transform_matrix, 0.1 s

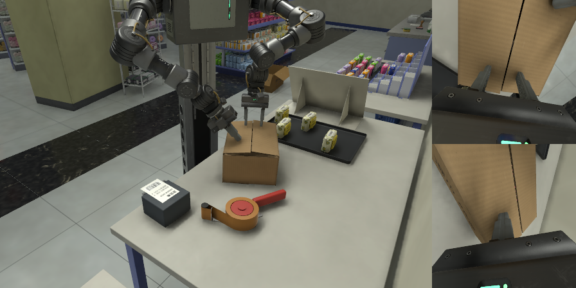R 537 -48 934, 31 57 -77, 36 67 64, 0. L 444 69 936, 13 -6 -99, -48 -88 -1, 55. Base. Camera 1474 -498 1494, -81 31 -49, 36 93 0
right matrix: -0.880 0.363 0.307 0.537 0.476 0.674 0.565 -0.048 -0.002 0.643 -0.766 0.934; gripper: 0.000
left matrix: 0.868 -0.480 0.125 0.444 -0.476 -0.877 -0.062 0.069 0.140 -0.005 -0.990 0.936; gripper: 0.055
base: 0.000 0.000 0.000

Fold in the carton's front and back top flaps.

right matrix: -0.880 0.374 0.294 0.535 0.475 0.696 0.538 -0.052 -0.003 0.613 -0.790 0.961
left matrix: 0.869 -0.480 0.120 0.448 -0.475 -0.877 -0.066 0.076 0.137 0.000 -0.991 0.963
